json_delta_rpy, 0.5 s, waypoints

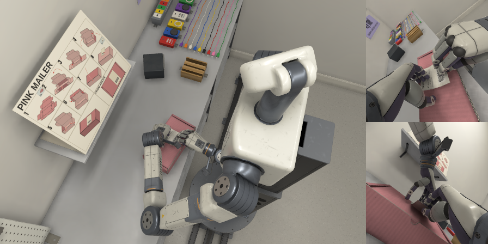R 330 -46 859, 80 -16 -58, 58 -3 81, 0, tips 15 41 124, 21 53 125, 4 52 124, -12 50 121, -27 51 109. L 394 -32 846, 0 8 -100, -6 100 8, 49, tips 15 -14 124, 21 -78 125, 4 -78 124, -13 -81 122, -28 -83 109. Base. Camera 164 412 2122, 13 -40 -91, -94 -33 1

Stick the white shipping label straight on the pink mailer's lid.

{"right": {"position": {"x": 0.5, "y": 0.0, "z": 0.0}, "rotation": {"roll": 0.0, "pitch": 0.1, "yaw": 0.0}, "grip": 0.24, "thumb": {"thumb_x": -0.1, "thumb_y": -14.9, "thumb_z": 0.1}, "index": {"index_x": -0.1, "index_y": 12.7, "index_z": -0.1}, "middle": {"middle_x": 0.0, "middle_y": 12.7, "middle_z": 0.8}, "ring": {"ring_x": 0.0, "ring_y": 13.3, "ring_z": 0.4}, "little": {"little_x": -0.4, "little_y": 12.7, "little_z": 0.0}}, "left": {"position": {"x": -0.5, "y": 2.6, "z": -5.9}, "rotation": {"roll": 1.0, "pitch": 0.3, "yaw": 0.1}, "grip": 0.56, "thumb": {"thumb_x": 0.2, "thumb_y": -0.2, "thumb_z": 0.0}, "index": {"index_x": 0.0, "index_y": -5.0, "index_z": 0.8}, "middle": {"middle_x": 0.0, "middle_y": -3.9, "middle_z": 1.9}, "ring": {"ring_x": 0.0, "ring_y": 0.2, "ring_z": 0.0}, "little": {"little_x": -0.2, "little_y": 0.4, "little_z": -0.3}}}
